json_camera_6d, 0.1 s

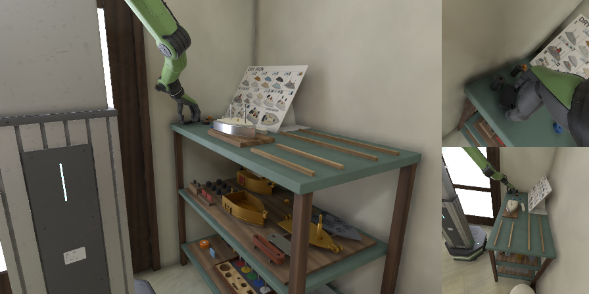R -156 -123 1356, 4 96 29, 66 -24 71, 50, tips 14 15 124, 21 84 125, 4 75 124, -12 76 122. Base. Camera 1050, -1 -97 -26
{"arm": {"position": [-0.156, -0.123, 1.356], "rotation": [-0.750, -0.161, 0.642, 0.660, -0.244, 0.710], "gripper": 0.050, "thumb": [0.014, 0.015, 0.124], "index": [0.021, 0.084, 0.125], "middle": [0.004, 0.075, 0.124], "ring": [-0.012, 0.076, 0.122]}, "base": [0.000, 0.000, 0.000]}

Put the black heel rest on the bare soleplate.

{"arm": {"position": [-0.156, -0.129, 1.354], "rotation": [-0.750, -0.158, 0.643, 0.660, -0.250, 0.708], "gripper": 0.035, "thumb": [0.016, 0.030, 0.122], "index": [0.020, 0.070, 0.125], "middle": [0.004, 0.075, 0.124], "ring": [-0.012, 0.076, 0.122]}, "base": [0.000, 0.000, 0.000]}
